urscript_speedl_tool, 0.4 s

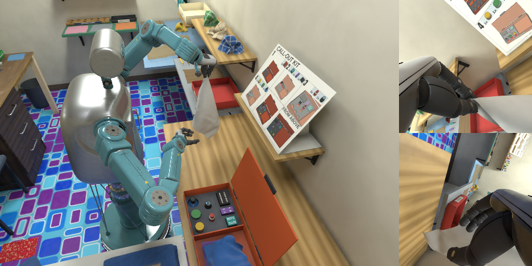R -29 811 879, 72 47 50, -57 0 82, 39, tips 15 20 124, 21 74 125, 4 74 125. L 31 558 1027, -6 93 37, -81 17 -57, 0, tips 15 -40 125, 22 -50 126, 6 -46 124. Base. Camera 1012, 0 66 75, 100 0 0

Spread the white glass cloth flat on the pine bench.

speedl(in_tool([-0.005, 0.013, 0.002, -0.02, 0.00, -0.01]), a=5) # right
rq_move(150) # right
set_thumb([0.000, 0.000, 0.000]) # right
set_index([0.000, 0.000, 0.000]) # right
set_middle([0.000, 0.000, 0.000]) # right
speedl(in_tool([0.004, -0.002, -0.001, 0.00, 0.00, 0.00]), a=5) # left
rq_move(254) # left
set_thumb([0.000, 0.000, 0.000]) # left
set_index([0.000, 0.000, 0.000]) # left
set_middle([0.000, 0.000, 0.000]) # left
set_base([0.000, 0.000, 0.000])
